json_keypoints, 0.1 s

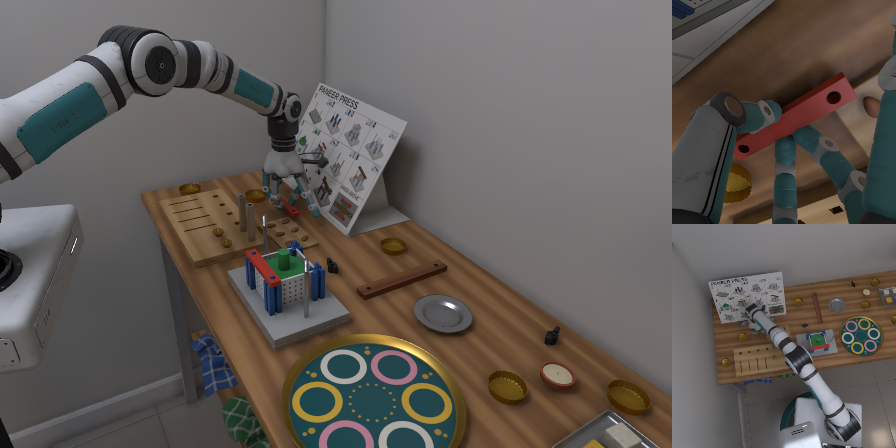R 575 490 848, 0 0 -100, -96 -29 0, 17, tips 0 -17 146, 106 -34 135, 9 14 146, -8 14 147, -107 -35 135. Base. Camera 393 -623 1416, 24 84 -49, 96 -26 3
{"arm": {"points": [575.5, 490.2, 967.6, 592.9, 495.6, 847.6, 557.5, 485.0, 847.6], "thumb": [0.0, -17.3, 146.5], "index": [106.2, -34.4, 135.2], "middle": [8.8, 13.7, 146.2], "ring": [-8.2, 13.5, 146.7], "little": [-106.7, -34.5, 134.5]}, "base": [0.0, 0.0, 0.000]}

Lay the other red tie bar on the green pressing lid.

{"arm": {"points": [556.3, 485.1, 1009.1, 566.8, 488.4, 889.0, 545.3, 482.0, 889.1], "thumb": [0.0, -3.7, 138.9], "index": [100.2, -32.4, 139.2], "middle": [3.3, 4.8, 140.9], "ring": [-2.4, 2.3, 140.1], "little": [-100.7, -32.5, 139.5]}, "base": [-0.1, -0.1, 0.000]}
